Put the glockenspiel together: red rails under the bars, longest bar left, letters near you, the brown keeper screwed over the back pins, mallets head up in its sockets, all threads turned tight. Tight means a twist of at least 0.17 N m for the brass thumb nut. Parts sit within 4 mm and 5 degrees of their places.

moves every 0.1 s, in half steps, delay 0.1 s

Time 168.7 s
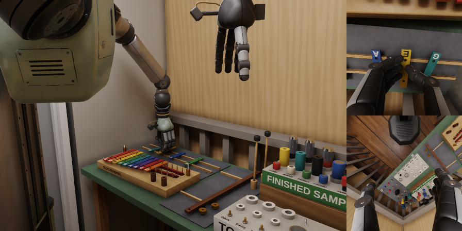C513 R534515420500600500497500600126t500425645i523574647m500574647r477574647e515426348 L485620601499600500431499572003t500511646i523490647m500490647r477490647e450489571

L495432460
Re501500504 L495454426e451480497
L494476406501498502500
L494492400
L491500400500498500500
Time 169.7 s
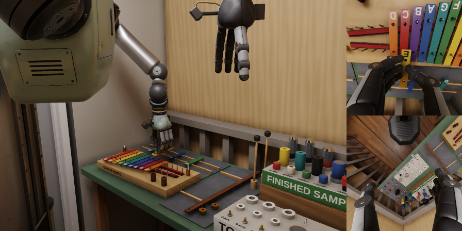C513 R533515420500600500497500600126t500425645i523574647m500574647r477574647e515426348 L483608557499600501429498570003t500511646i523490647m500490647r477490647e435480570

L492500404497498500500
L494502419
L496508449
L496514477500500500500
L497510490
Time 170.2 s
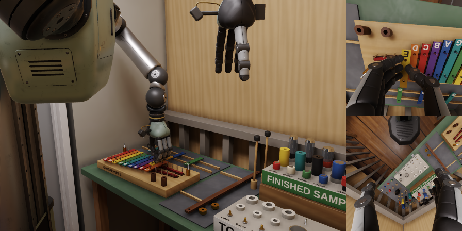C513 R533515420500600500497500600126t500425645i523574647m500574647r477574647e515426348 L482609537499600501428499570003t500511646i523490647m500490647r477490647e442484571

L498504494
hold
L499500498
hold
hold
hold
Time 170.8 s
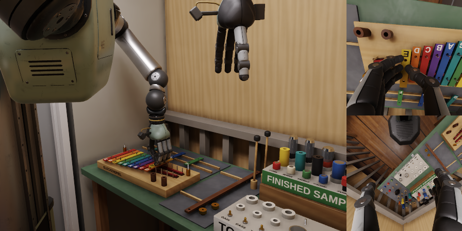C513 R533515420500600500497500600126t500425645i523574647m500574647r477574647e515426348 L482611536499600500428499570003t500511646i523490647m500490647r477490647e444485571

L499504498502498499500
L498512501
L497516500
L497516497
L500514497
L499512498
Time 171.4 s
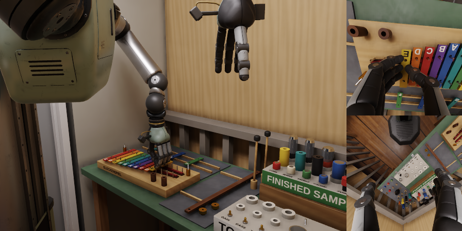C513 R533515420500600500497500600126t500425645i523574647m500574647r477574647e515426348 L482615536499600501428499569003t500511646i523490647m500490647r477490647e446486571

L499508498
L497504497
L497500497
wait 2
Lt500491496i500505498r500505498
Lt500497497i500501498m500502498r500501498
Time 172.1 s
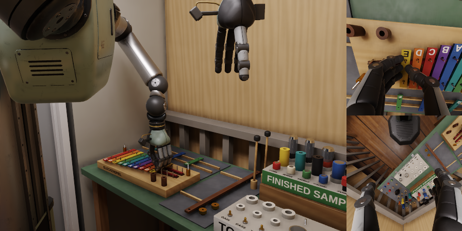C513 R533515420500600500497500600126t500425645i523574647m500574647r477574647e515426348 L482617537499600501428499569003t500511646i523490647m500490647r477490647e447487571

Lt500503499i500497500m500497499r500497499
Lt500505500i500496500m500496500r500496500
Lt500506500m500495500r500496500
Lt500506500m500497500
Lt500505500
Lt500502500
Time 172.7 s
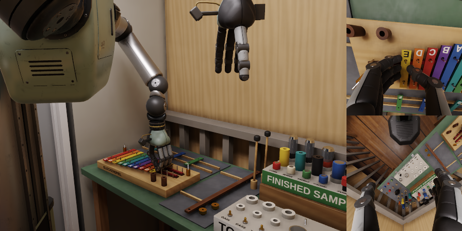C513 R533515420500600500497500600126t500425645i523574647m500574647r477574647e514426348 L482617536499600501428499569012t500516645i523486647m500486647r477486646e448488571

L499492498t500500501
L497482500
L509474508t500499500
L528470526
L546478545500502500500
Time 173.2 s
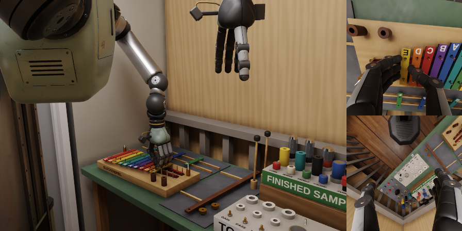C513 R533515420500600500497500600126t500425645i523574647m500574647r477574647e514426348 L483614537499600501428499569013t500517645i523486647m500486646r477486646e446486571

L562490558
L570496567500504500500
L572498570
L571498568
L572496570502504499500
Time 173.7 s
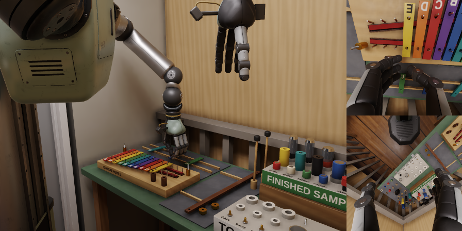C513 R534515420500600500497500600126t500425645i523574647m500574647r477574647e515426348 L499611554499600500429499571013t500516645i523486647m500485646r477486646e450487571

L563508562e553512495
L553526550
L540530535503502500500
L513528512
L498518501502500499500
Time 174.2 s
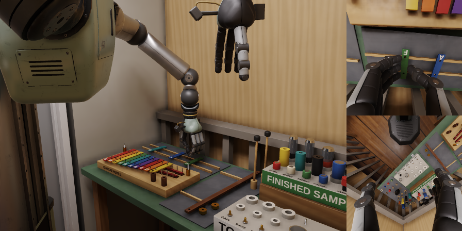C513 R533515420500600500497500600126t500425645i523574647m500574647r477574647e514426348 L515616569499600501431499572013t500516645i523486647m500485646r477486646e463491569

L496508498
L496502498
hold
hold
hold
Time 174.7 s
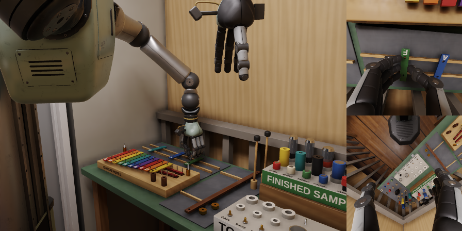C513 R533515420500600500497500600126t500425645i523574647m500574647r477574647e514426348 L515619570499600501431499572013t500516645i523486647m500485646r477486646e465492568

hold
hold
hold
hold
L500510500
L498520501500502500500
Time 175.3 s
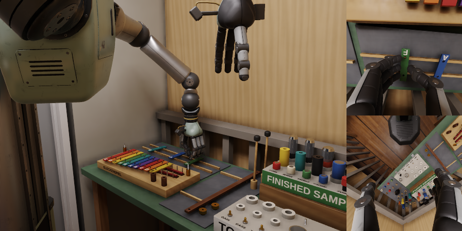C513 R533515420500600500497500600126t500425645i523574647m500574647r477574647e514426348 L516619570499600501431499572013t500516645i523486647m500485646r477486646e465492568

L497522500
L499516498
L500510497499500498500
L499504498
hold
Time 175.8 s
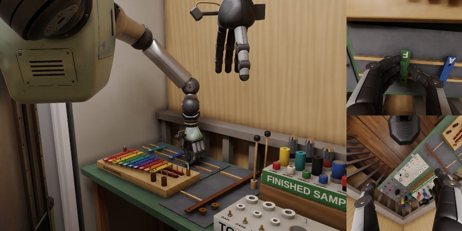C513 R533515420500600500497500600126t500425645i523574647m500574647r477574647e514426348 L516624570499600500432499573013t500516645i523486647m500485646r477486646e467495567

hold
hold
Lt500499500i500501500m500501500
Lt500496500i500505500m500504500r500504500
Lt500495500m500505500
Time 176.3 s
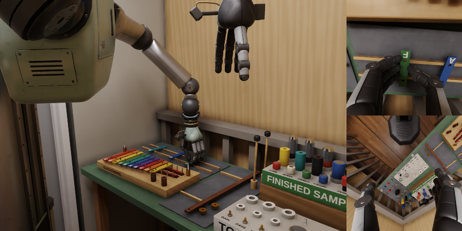C513 R533515420500600500497500600126t500425645i523574647m500574647r477574647e514426348 L516624570499600500432499573012t500516645i523486647m500486646r477486646e467495567

Li500499500m500505500r500504500
Lt500495500m500505500r500504500
Lt500495500m500505500r500504500
Lt500495500i500499500m500506500r500500501
Lt500498499i500501499m500502499r500501499
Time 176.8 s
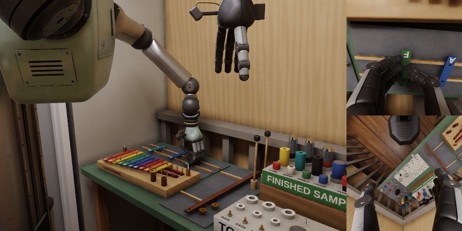C513 R533515420500600500497500600126t500425645i523574647m500574647r477574647e514426348 L516624570500600500432500573003t500511646i523486647m500490648r477490647e467495567

Lt500495497i500504499m500504498r500503498
Lt500491496i500505499m500505497r500505498
Lt500490495i500505499m500506497
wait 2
L496488498
L496470498
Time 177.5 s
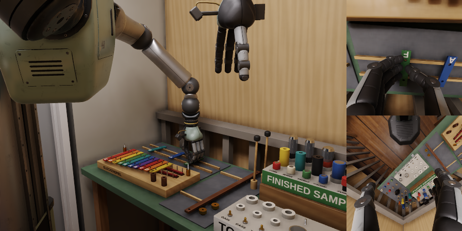C513 R533515420500600500497500600126t500425645i523574647m500574647r477574647e514426348 L516624570500600500432500573003t500511645i523490646m500490647r477490647e467495567

L496442495
L490422488
L469432461500498500500
L446458433501496502500
L436482418
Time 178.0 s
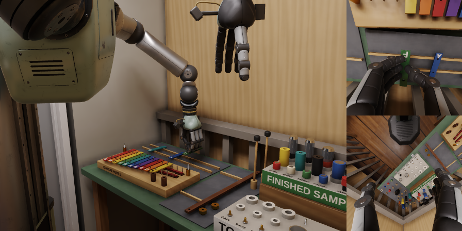C513 R533515420500600500497500600126t500425645i523574647m500574647r477574647e514426348 L513610566500600500431500573003t500510645i523492645m500489647r477489647e457489570

L434494412498498501500
L435500414498496501500
L434500412
L439500418500496500500
L444502427
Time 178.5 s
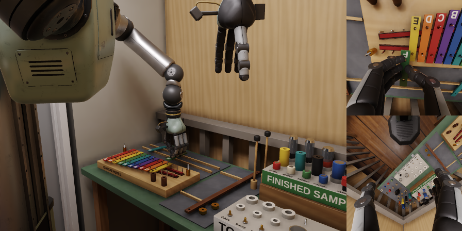C513 R533515420500600500497500600126t500425645i523574647m500574647r477574647e514426348 L496608543499600501429499571003t500510645i523492645m500489647r477489647e449486571

L464508452498498501500
L483514477
L494512492
L496506495
hold
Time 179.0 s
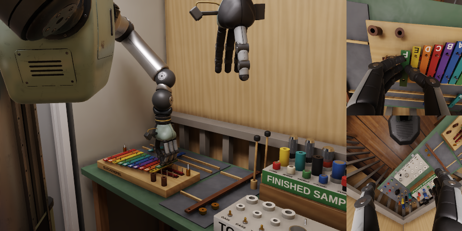C513 R533515420500600500497500600126t500425645i523574647m500574647r477574647e514426348 L488611532498600501428498569003t500510645i523492645m500489647r477489647e450488571

hold
hold
L499498498
hold
hold
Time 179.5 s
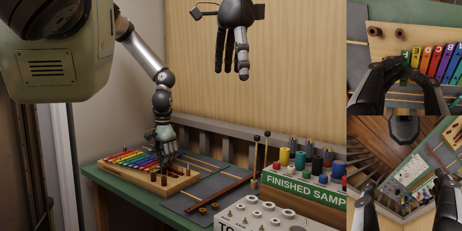C513 R533515420500600500497500600126t500425645i523574647m500574647r477574647e514426348 L487611532498600500428499569003t500510645i523492645m500489647r477489647e450488571

hold
hold
L497506500
L497512503
L497516500
L499518498
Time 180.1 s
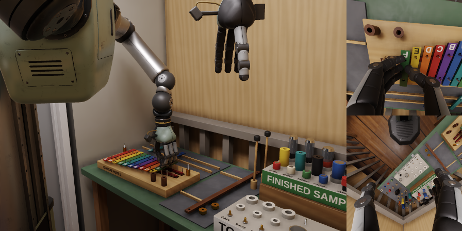C513 R533515420500600500497500600126t500425645i523574647m500574647r477574647e514426348 L488613533498600500428499570003t500510645i523492645m500489647r477489647e451488571

L499516498
L497512497
L497506497
L499504498
hold
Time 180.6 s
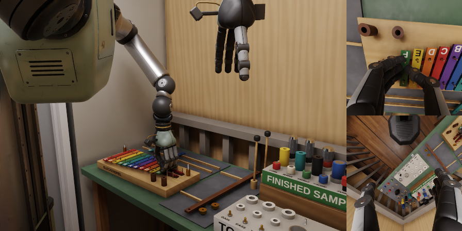C513 R533515420500600500497500600126t500425645i523574647m500574647r477574647e514426348 L487617533498600501428498570003t500510645i523492645m500489647r477489647e453490570

hold
hold
Lt500491496
Lt500494497i500498500m500504498r500503498
Lt500501499i500496501m500500499r500499499
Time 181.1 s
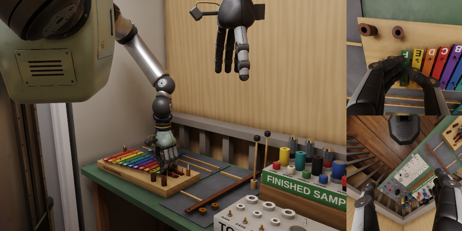C513 R533515420500600500497500600126t500425645i523574647m500574647r477574647e515426348 L487617533499600500428499570003t500510645i523492645m500489647r477490647e453490570

Lt500505500i500494501m500497499r500496499
Lt500506500i500494501m500496500r500496500
Lt500506501i500493502
L499498498t500505501
L499486498i500494503
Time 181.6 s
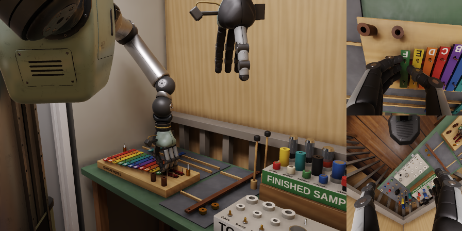C513 R533515420500600500497500600126t500425645i523574647m500574647r477574647e514426348 L487617533498600500428499570011t500515644i523488646m500486646r477486646e453490570

L497474503t500503501i500498501
L494470526502502499500t500501500i500501499
L488474554502504499500t500499500i500502499
L485482581500506500500
L481492595500508500500
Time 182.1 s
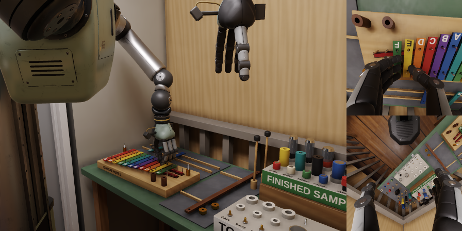C513 R533515420500600500497500600126t500425645i523574647m500574647r477574647e514426348 L486611541499600501430498571014t500517645i523485647m500486646r477486646e446486571

Re501500502 L481498602500508500500e456484498
L483498601502508499500
L483496601502508499500
L480498601500506500500
L481498602502506499500
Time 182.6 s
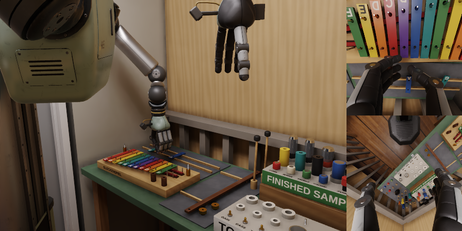C513 R533515420500600500497500600126t500425645i523574647m500574647r477574647e514426348 L481611569499600500435499576013t500516645i523485647m500486646r477486646e435481570

L481496602502508499500
L480496601502508499500
L480498601502508499500
L480498601500508500500
L483500598501506502500
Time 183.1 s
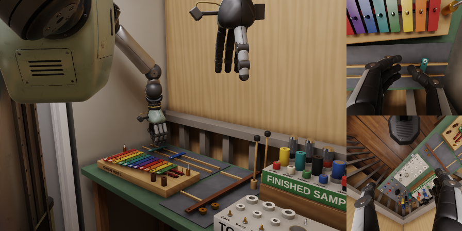C513 R533515420500600500497500600126t500425645i523574647m500574647r477574647e514426348 L476610601500600500441500581013t500516645i523485647m500486646r477486646e437481571

L485516581503506500500
L488534563
L491534536500502500500
L496524511
L496512498
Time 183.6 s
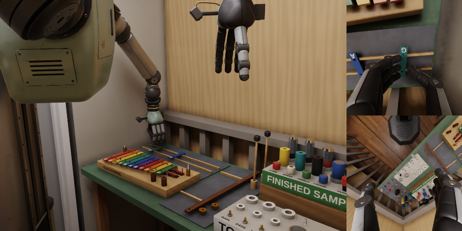C513 R534515420500600500497500600126t500425645i523574647m500574647r477574647e514426348 L473617615499600500444500583013t500516645i523486647m500486646r477486646e447488571

L497506497
hold
hold
hold
hold
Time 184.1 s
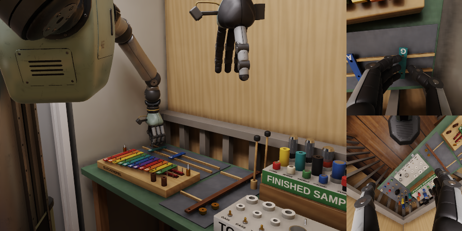C513 R533515420500600500497500600126t500425645i523574647m500574647r477574647e514426348 L473618615499600501444499583013t500516645i523486647m500486646r477486646e447488571

hold
hold
L499508493
L498520488
L499522490
L499518493
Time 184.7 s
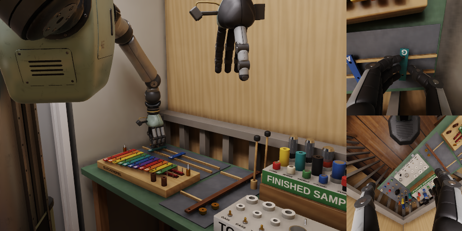C513 R533515420500600500497500600126t500425645i523574647m500574647r477574647e514426348 L473620615499600501444499583013t500516645i523486647m500486646r477486646e449489571

L499512496
hold
L497500497
hold
hold
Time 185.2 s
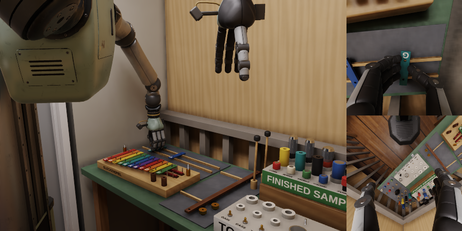C513 R533515420500600500497500600126t500425645i523574647m500574647r477574647e514426348 L474624614499600501444499583013t500516645i523486647m500486646r477486646e450491570

hold
Li500503500m500503500r500503500
Li500505500m500505500r500504500
Li500501500r500504500
L497498500t500498500m500500499r500500499
Lt500494498i500502499m500501499r500501499
Lt500493498i500503499m500502499r500501499
hold
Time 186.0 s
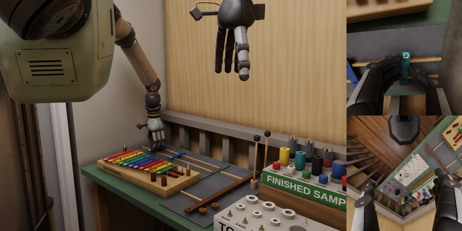C513 R533515420500600500497500600126t500425645i523574647m500574647r477574647e514426348 L473624614499600501444499583009t500515645i523487647m500488646r477488646e451492570

hold
Lt500497499i500503499r500502500
L499498498t500496499i500503499m500502500
Lt500496498m500502499r500502500
Lt500495498i500503499m500503499r500503499
Lt500494498
Lt500494497
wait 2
L497496497
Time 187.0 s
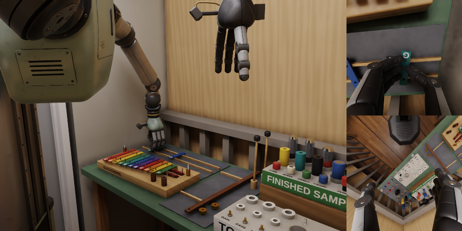C513 R533515420500600500497500600126t500425645i523574647m500574647r477574647e514426348 L473624614499600501444499583004t500511644i523489646m500489646r477489646e450491570

hold
L499496498
hold
hold
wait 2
L499494498
